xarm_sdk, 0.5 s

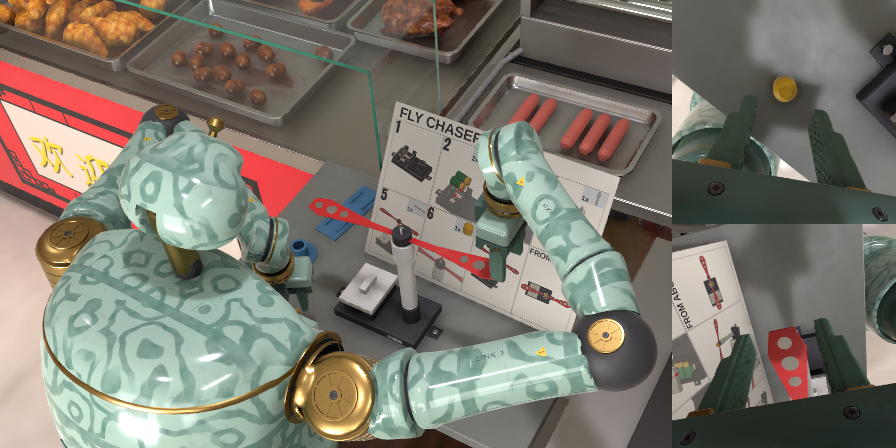R 425 -285 1074, 0 1 -100, -100 -1 0, 48. L 324 84 861, 14 7 -99, 51 -86 1, 42. Base. Camera -341 -650 2062, 52 46 -72, 55 -82 -13
right.set_servo_cartesian([424.6, -284.9, 1073.6, -179.8, 0.8, -89.2])
right.set_gripper_position(369)
left.set_servo_cartesian([324.1, 83.8, 861.1, 179.5, -9.0, 30.7])
left.set_gripper_position(324)
base.move(0.0, 0.0, 0.0)

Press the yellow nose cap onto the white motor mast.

right.set_servo_cartesian([422.4, -377.6, 1029.1, -179.9, 0.2, -89.2])
left.set_servo_cartesian([325.5, 83.8, 852.7, 179.3, -8.8, 30.8])
base.move(0.0, -0.2, 0.0)
